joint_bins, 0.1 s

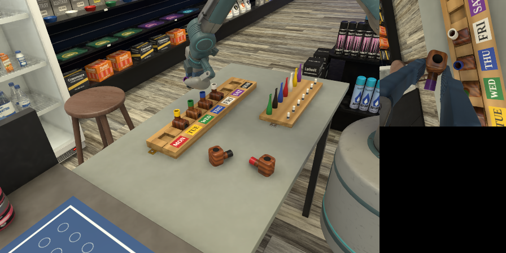R joints -13 42 100 -58 22 -9, 701 79 118, 48 -21 -85, -83 21 -52, 37. Torso joints 248. Base. Camera -75 642 559, 69 -47 -55, -60 -80 -8

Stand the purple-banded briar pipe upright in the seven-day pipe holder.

134 125 132 128 117 137 0 128 128 128 128
